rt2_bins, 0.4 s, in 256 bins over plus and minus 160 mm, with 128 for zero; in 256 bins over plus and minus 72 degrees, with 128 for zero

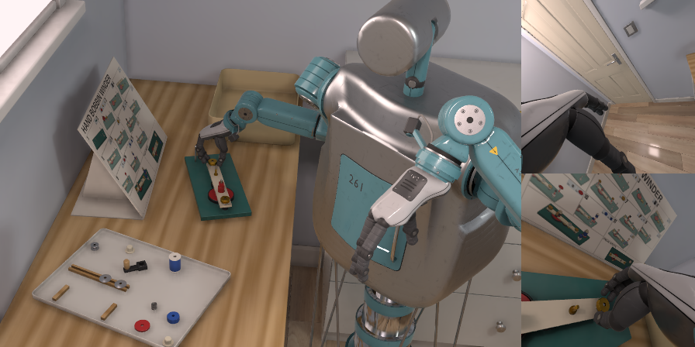R 44 -642 53, -1 0 -100, 37 -93 0, 29, tips 14 24 124, 24 69 125, 6 68 125. L 425 267 504, 0 0 -100, -100 0 0, 96, tips 15 12 123, 21 -106 124, 4 -106 125. Base. Camera 1133 766 1188, -56 -62 -55, -76 65 5

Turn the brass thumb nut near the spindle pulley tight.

0 128 128 128 128 128 194 176 128 128 128 128 128 128 128 128 128 128 128 128 128 128 128 0 128 128 128 128 128 128 128 128 128 128 128 128
